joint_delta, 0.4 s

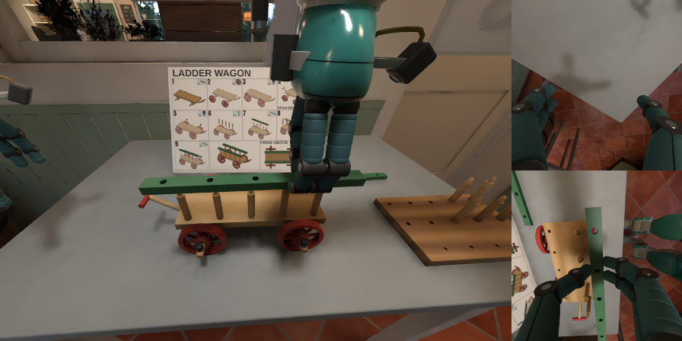R joints 108 49 -99 118 -84 64 88, 363 -67 925, -1 2 -100, -100 0 1, 13, tips 0 -15 145, 12 15 146, -12 16 146. L joints 73 83 -76 102 -88 72 -112, 441 381 879, 0 0 -100, -85 -53 0, 118, tips 0 69 145, 12 -67 147, -12 -67 147. Torso joints 480. Base. Head -3 36. Camera 198 -3 1050, 81 -4 -58, -5 -100 0

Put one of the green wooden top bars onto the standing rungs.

R500497501495502501498487t500511495i500490496m500491496 L499498500495502500496501t500500500i500500500m500500500 B509508499 E500500
